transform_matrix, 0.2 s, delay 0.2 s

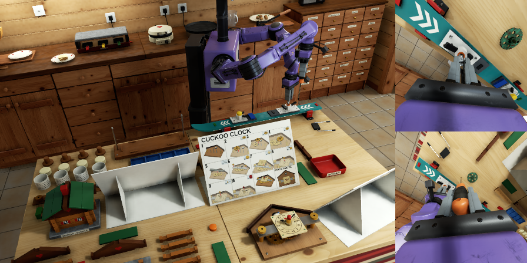R 457 -260 357, 0 0 -100, -27 -96 0, 32. L 416 -126 140, 0 0 -100, -58 -81 0, 12. Base. Camera 246 -1825 1078, -17 80 -57, 98 17 -6
right matrix: 0.964 -0.267 -0.003 0.457 -0.267 -0.964 0.003 -0.260 -0.004 -0.002 -1.000 0.357; gripper: 0.032
left matrix: 0.812 -0.584 -0.001 0.416 -0.584 -0.812 0.000 -0.126 -0.001 0.000 -1.000 0.140; gripper: 0.012
base: 0.000 0.000 0.000

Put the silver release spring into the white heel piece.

right matrix: 0.964 -0.268 -0.003 0.457 -0.268 -0.964 0.003 -0.260 -0.004 -0.002 -1.000 0.358; gripper: 0.000
left matrix: 0.812 -0.583 0.009 0.416 -0.583 -0.812 0.001 -0.127 0.007 -0.006 -1.000 0.130; gripper: 0.000
